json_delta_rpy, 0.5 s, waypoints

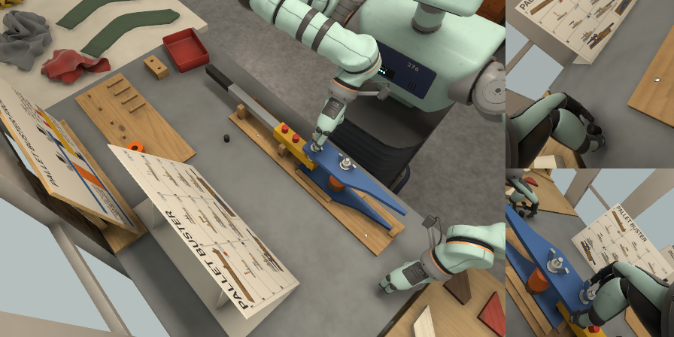R 457 -5 994, 0 0 -100, 100 8 0, 33, tips 13 8 105, 13 70 105, 5 36 62. L 578 306 864, -3 0 -100, -94 34 3, 15, tips 12 -20 104, 13 -59 105, 6 -37 62. Base. Camera 898 192 1669, -35 -35 -87, -69 73 -1

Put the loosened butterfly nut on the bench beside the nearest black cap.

{"right": {"position": {"x": 11.7, "y": -5.9, "z": -3.4}, "rotation": {"roll": 0.2, "pitch": -0.1, "yaw": -8.8}, "grip": 0.28, "thumb": {"thumb_x": 0.1, "thumb_y": 6.4, "thumb_z": 0.0}, "index": {"index_x": 0.0, "index_y": -7.7, "index_z": 0.0}, "middle": {"middle_x": 0.0, "middle_y": 0.2, "middle_z": -0.4}}, "left": {"position": {"x": -0.2, "y": 0.1, "z": 0.1}, "thumb": {"thumb_x": 0.2, "thumb_y": 0.7, "thumb_z": 0.0}, "index": {"index_x": 0.0, "index_y": 0.1, "index_z": 0.0}, "middle": {"middle_x": 0.0, "middle_y": 0.4, "middle_z": -0.2}}, "base": {"forward": -0.1, "left": 0.2, "turn_left": 0.0}}
